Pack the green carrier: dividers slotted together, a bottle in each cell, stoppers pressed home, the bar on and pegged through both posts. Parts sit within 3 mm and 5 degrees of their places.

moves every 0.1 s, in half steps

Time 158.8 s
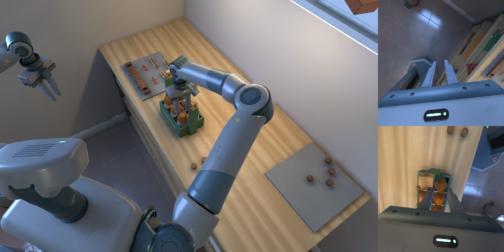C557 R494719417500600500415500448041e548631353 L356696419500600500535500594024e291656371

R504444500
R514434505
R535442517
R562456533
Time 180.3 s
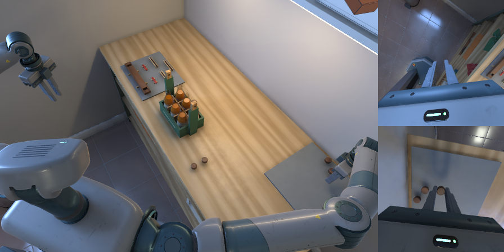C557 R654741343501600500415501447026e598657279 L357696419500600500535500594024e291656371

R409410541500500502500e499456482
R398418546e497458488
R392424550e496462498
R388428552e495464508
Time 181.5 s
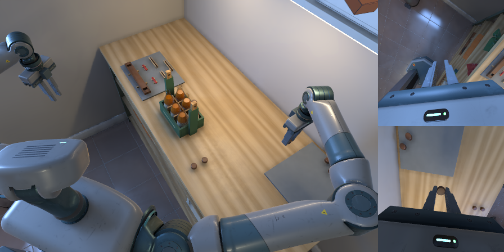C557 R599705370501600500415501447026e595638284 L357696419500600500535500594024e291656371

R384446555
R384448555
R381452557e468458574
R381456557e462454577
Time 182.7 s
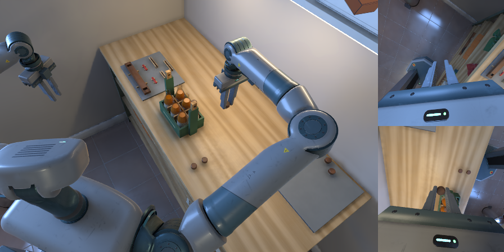C557 R537686401500600500415500447026e572618323 L356696419500600500535500594024e291656371

R377488559
R375492559e415486586
R375498557e411490584
R380512551e414498578
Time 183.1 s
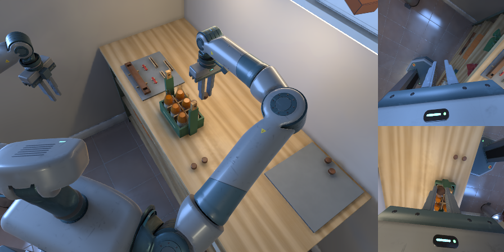C557 R515685412500600499415500447026e558616338 L356696419500600500535500594024e291656371

R389528542
R404550525
R423570510
R446590498
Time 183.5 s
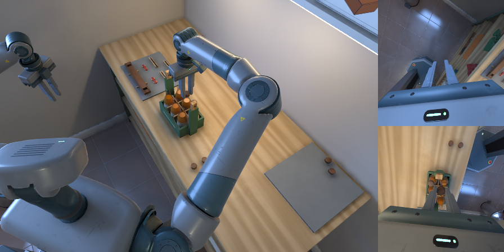C557 R498693417500600500415500447026e547618348 L356696419500600500535500594024e291656371

R466596493
R483584491
R494562494
R500534496
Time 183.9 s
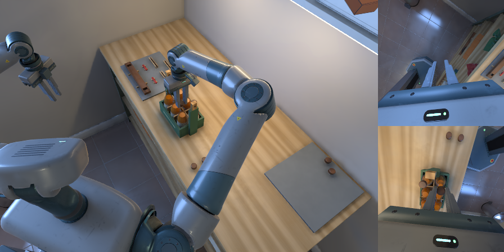C557 R493706417500600500415500447026e547625352 L357696419500600500535500594024e291656371

hold
hold
R500500496
hold
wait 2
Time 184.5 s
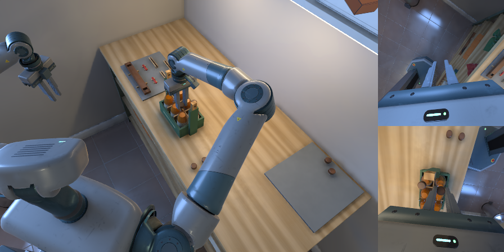C557 R493709417500600500415500447026e547626352 L356696419500600500535500594024e291656371

R502498496
R504498496
hold
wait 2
R504508496
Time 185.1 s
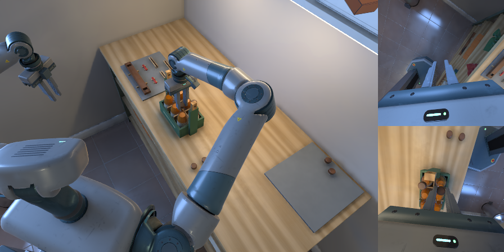C557 R494709417500600500415500447026e547626352 L356696419500600500535500594024e291656371

R504518496
R504526496e495512508
R502526498
R500524498
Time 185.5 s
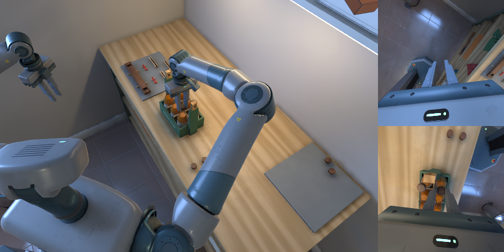C557 R494713417500600500415500447026e547627352 L356696419500600500535500594024e291656371

R500524498
R502524496
R502528496
hold
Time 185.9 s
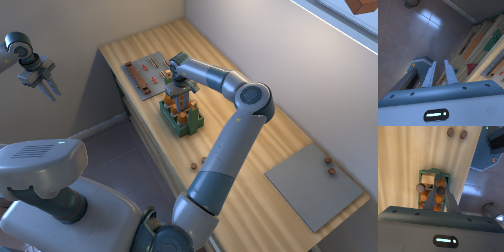C557 R494715417500600501415501447026e547628353 L356696419500600500535500594024e291656371

R502528498
hold
R502522496
hold
hold
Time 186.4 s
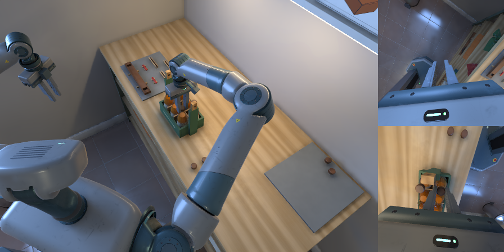C557 R494716417500600501415500447026e547629353 L356696419500600500535500594024e292656371

R502510496
R502498496
R502488496
R502480496
hold
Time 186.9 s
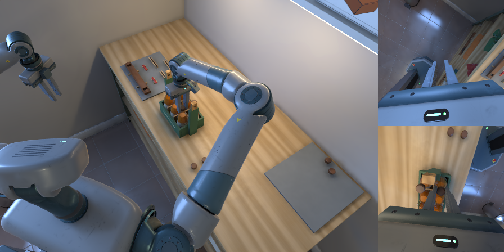C557 R494716417500600500415500447026e548629353 L357697419500600500535500594024e292656371

R500482496
hold
hold
hold
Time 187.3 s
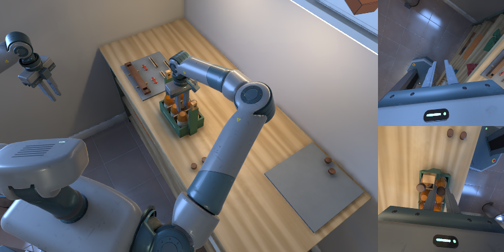C557 R494714417500600500415500447026e547628352 L356696419500600500535500594024e291656371

hold
R500496496
R500498496
R498502498
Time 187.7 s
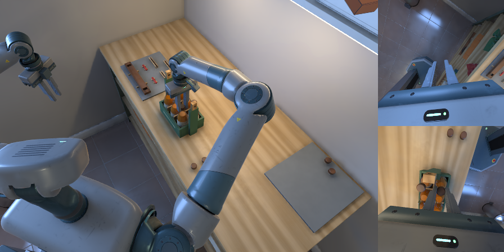C557 R494714417500600500415500447026e547628352 L356696419500600500535500594024e291656371

R498508500
R498510500
R500508498
hold
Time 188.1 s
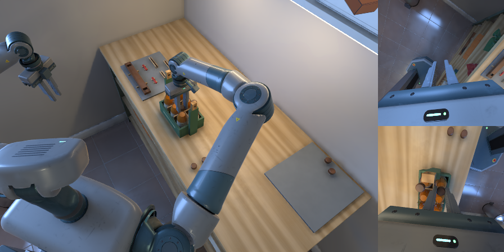C557 R493716417500600500415500447026e547629353 L356696419500600500535500594024e291656371

R500500496500500500516
hold
hold
hold
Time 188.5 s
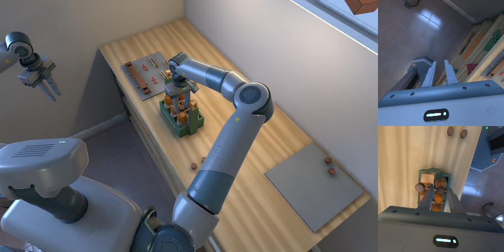C557 R493716417500600500415500447042e547629353 L356696419500600500535500594024e291656371

R502488496
R500464496
R506446500
R517440509500496500500
